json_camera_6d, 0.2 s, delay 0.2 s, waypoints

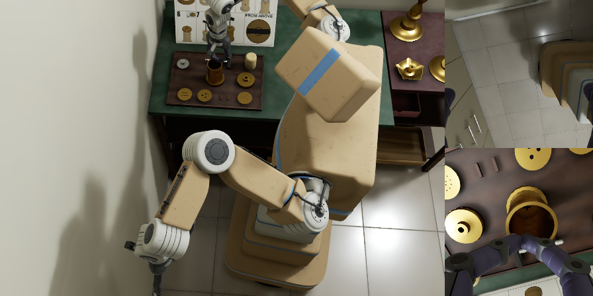R -14 -337 1604, 1 44 90, -91 -37 19, 0, tips 0 -5 143, 0 7 146. L -149 308 1118, 1 44 90, 22 -88 43, 126, tips 0 75 146, 0 -74 147. Base. Camera 1432, -1 -44 -90
{"right": {"position": [-0.014, -0.337, 1.604], "rotation": [-0.412, 0.820, -0.398, -0.911, -0.368, 0.186], "gripper": 0.000, "thumb": [0.000, -0.005, 0.143], "index": [0.000, 0.007, 0.146]}, "left": {"position": [-0.149, 0.308, 1.118], "rotation": [-0.976, -0.193, 0.106, 0.219, -0.877, 0.428], "gripper": 0.126, "thumb": [0.000, 0.075, 0.146], "index": [0.000, -0.074, 0.147]}, "base": [0.000, 0.000, 0.000]}

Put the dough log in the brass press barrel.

{"right": {"position": [0.014, -0.349, 1.616], "rotation": [-0.413, 0.820, -0.397, -0.911, -0.367, 0.189], "gripper": 0.056, "thumb": [0.000, -0.036, 0.146], "index": [0.000, 0.036, 0.147]}, "left": {"position": [-0.149, 0.308, 1.118], "rotation": [-0.976, -0.193, 0.105, 0.220, -0.877, 0.428], "gripper": 0.126, "thumb": [0.000, 0.075, 0.146], "index": [0.000, -0.074, 0.147]}, "base": [0.000, 0.000, 0.001]}
